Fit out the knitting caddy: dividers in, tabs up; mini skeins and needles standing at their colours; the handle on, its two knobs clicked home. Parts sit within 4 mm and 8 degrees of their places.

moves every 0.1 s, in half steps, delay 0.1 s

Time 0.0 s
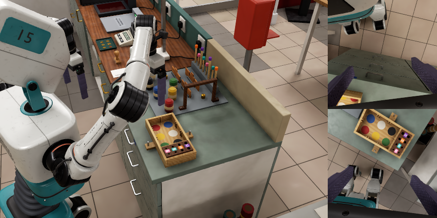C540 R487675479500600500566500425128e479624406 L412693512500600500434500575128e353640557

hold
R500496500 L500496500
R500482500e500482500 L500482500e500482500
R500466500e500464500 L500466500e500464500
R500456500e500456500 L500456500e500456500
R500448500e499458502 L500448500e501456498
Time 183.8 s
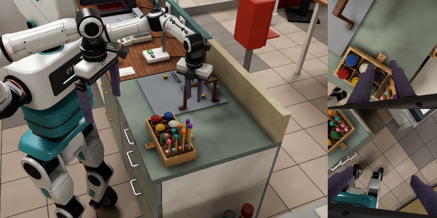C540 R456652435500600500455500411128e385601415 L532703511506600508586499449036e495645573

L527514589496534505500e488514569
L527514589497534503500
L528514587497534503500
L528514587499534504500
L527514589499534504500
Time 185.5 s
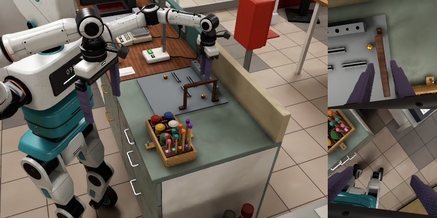C540 R456652435500600500455500411128e385602415 L548712562500600500535500406036e487654604

L498500499
hold
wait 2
L499528502
L499554502
L499548502
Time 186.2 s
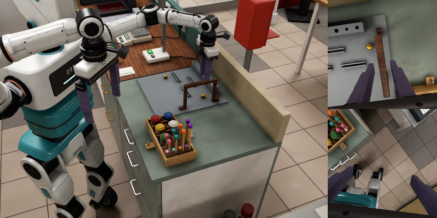C540 R456652435500600500455500411128e385602415 L548714562500600500535500406036e486655604

L500526500
L500510500
hold
hold
L500500500500502500464
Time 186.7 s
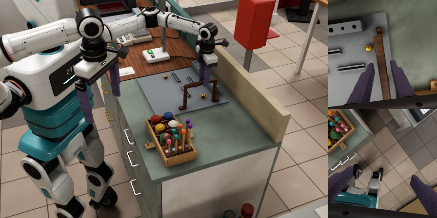C540 R456652435500600500455500411128e385602415 L548721562500600500535501406036e486657605

hold
hold
hold
hold
hold
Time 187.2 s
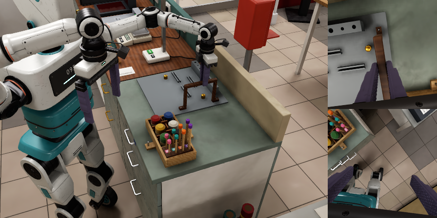C540 R456652435500600500455500411128e385602415 L548721562500600500534501406017e486657605

hold
hold
L500486500
L500468497
L492450485
L482438469
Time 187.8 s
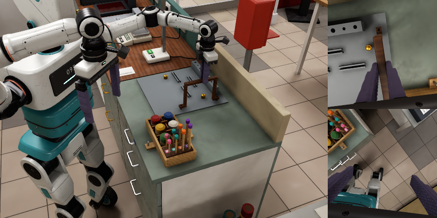C540 R456652435500600500455500411128e385602415 L547717561500600500534500406017e486656605

L471432451
L461432438e506468481
L458444432
L458458430
L453478420499500502500
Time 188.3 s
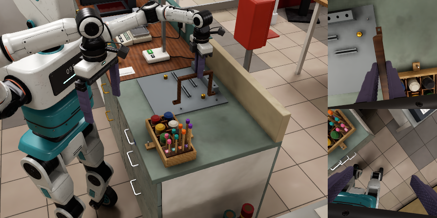C540 R456652435500600500455500411128e385601415 L538700546500600501534501406017e488649600

L447494411
L444502408e514486459
L443500407
L443498407
L444500408
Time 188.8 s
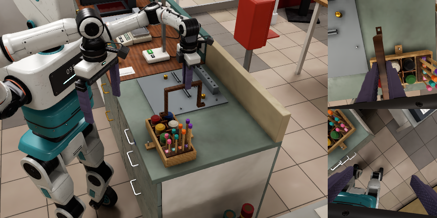C540 R456652435500600500455500411128e385602415 L523698521500600501534501406017e492646589

L446504412e512488439
L453508420e508490444
L466528442e507502461
L479548466
L492548485
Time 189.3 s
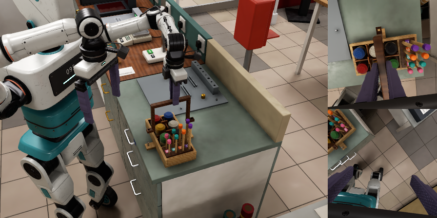C540 R456652435500600500455500411128e385601415 L510703501500600501534501406017e495644574

L498536496
L500518500
hold
hold
L500508500
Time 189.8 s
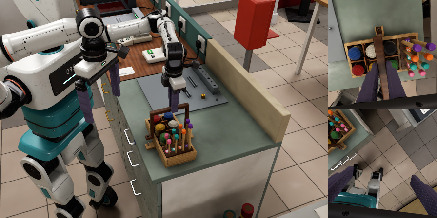C540 R456652435500600500455500411128e385601415 L510709500500600500534500406017e496648573

L499516502
L499518502501500498500
L500518500
L498516499
L500516500
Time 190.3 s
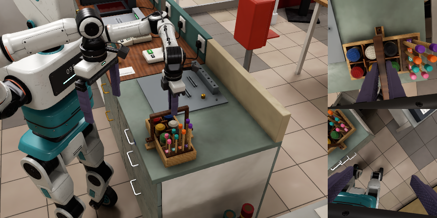C540 R456652435500600500455500411128e385601415 L510714500500600501534501406017e496649573

L500518500
L500522500
L500522500
L499520502
L500512500
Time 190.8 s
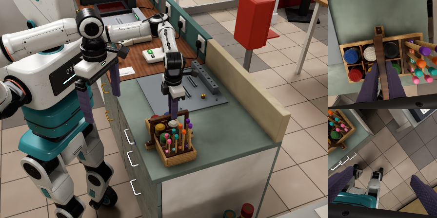C540 R456652435500600500455500411128e385601415 L510719500500600501534501406017e497652573

hold
hold
hold
L500500500500500500511
hold
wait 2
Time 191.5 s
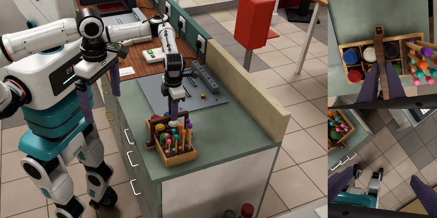C540 R456652435500600500455500411128e385601415 L510720500500600501534501406017e497653573

hold
hold
L500492500
L500478500
L503462505e496478505
L507450514e494472510
